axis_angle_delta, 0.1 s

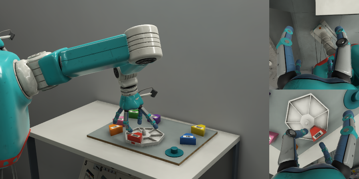R 205 -556 76, 1 -13 -99, -79 60 -9, 47, tips 0 -30 123, 87 0 115, 0 31 123, -87 0 115. L 350 -52 282, 0 0 -100, 0 -100 0, 126, tips 0 73 123, 73 0 123, 0 -73 123, -73 0 123. Base. Camera -1050 -451 621, 95 -8 -31, -9 -100 -3

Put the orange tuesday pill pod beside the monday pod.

right position: 2.3 1.7 0.5; rotation: -0.07 0.03 1.00 16.3; gripper: 4.7; thumb: 0.0 0.0 0.0; index: 0.7 0.0 -0.5; middle: 0.0 0.1 0.0; ring: -0.7 0.0 -0.5
left position: 0.1 0.0 0.0
base: 0.0 0.0 0.0
